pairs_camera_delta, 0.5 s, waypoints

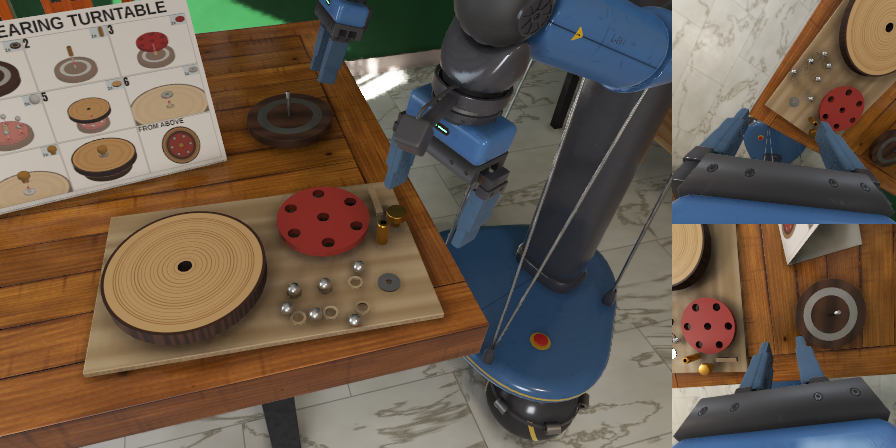R -21 -258 850, -29 75 59, -31 -66 68, 34. L 102 -22 551, -12 69 71, -62 -61 49, 94. Base. Camera 584, -1 -71 -70

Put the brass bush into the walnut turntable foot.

R: position x=+64 y=+42 z=-14 rotation rx=-2.6 ry=-13.7 rz=-4.5 | L: position x=+1 y=+1 z=-2 rotation rx=-0.1 ry=+0.1 rz=+0.0 | base forward=+0 left=+0 turn_left=+0.0
